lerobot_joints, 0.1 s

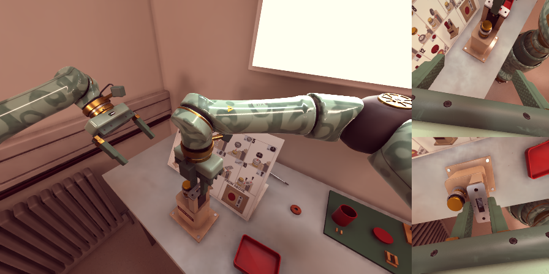R joints 108 8 -94 97 -115 105 -87, 424 30 194, 1 0 -100, -61 -80 -1, 25. L joints 95 52 -75 86 159 -108 -36, 505 209 261, -19 -62 -76, -96 29 0, 110. Torso joints 291. Base. Camera 172 3 542, 81 3 -59, 3 -100 0
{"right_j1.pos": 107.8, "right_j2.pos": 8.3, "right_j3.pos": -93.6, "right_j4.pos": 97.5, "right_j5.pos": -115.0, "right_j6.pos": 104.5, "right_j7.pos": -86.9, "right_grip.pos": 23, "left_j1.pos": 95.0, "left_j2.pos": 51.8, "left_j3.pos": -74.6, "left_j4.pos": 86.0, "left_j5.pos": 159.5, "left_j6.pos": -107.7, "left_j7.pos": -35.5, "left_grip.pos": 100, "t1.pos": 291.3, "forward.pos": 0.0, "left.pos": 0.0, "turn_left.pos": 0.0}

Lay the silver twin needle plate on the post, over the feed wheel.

{"right_j1.pos": 107.2, "right_j2.pos": 8.2, "right_j3.pos": -93.9, "right_j4.pos": 97.7, "right_j5.pos": -115.4, "right_j6.pos": 104.0, "right_j7.pos": -86.4, "right_grip.pos": 0, "left_j1.pos": 95.0, "left_j2.pos": 51.8, "left_j3.pos": -74.6, "left_j4.pos": 86.0, "left_j5.pos": 159.5, "left_j6.pos": -107.6, "left_j7.pos": -35.5, "left_grip.pos": 100, "t1.pos": 291.3, "forward.pos": 0.0, "left.pos": 0.0, "turn_left.pos": 0.0}
